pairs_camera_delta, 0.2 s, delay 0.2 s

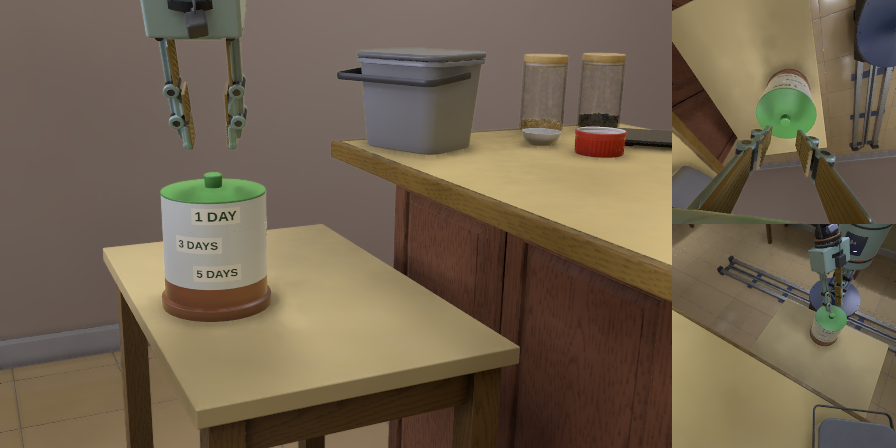R -176 -133 1133, -1 74 68, -100 0 -2, 48. Camera 437, 1 -96 -27

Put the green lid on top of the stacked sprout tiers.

position x=+1 y=-54 z=-29 rotation rx=+0.0 ry=-0.4 rz=+0.0 grip=+42
